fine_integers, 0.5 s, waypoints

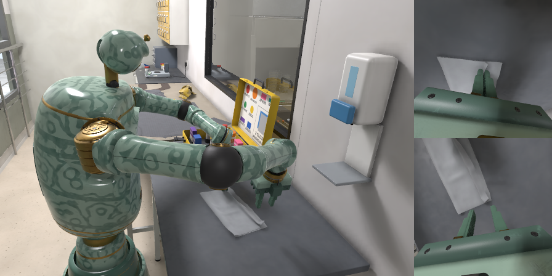R 553 -176 112, -2 25 -97, 99 10 1, 35. L 479 69 23, 3 -25 -97, 100 10 1, 2. Base. Camera 223 -944 663, 16 91 -38, 99 -16 3
55303,-17602,11171,-19735,-21905,-2603,3501,47873,6883,2268,19710,21754,-2472,245,0,0,0

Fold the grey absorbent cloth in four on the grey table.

55308,-17600,11171,-19735,-21904,-2603,3501,47710,6817,3065,19531,21350,-1800,0,-1,2,0
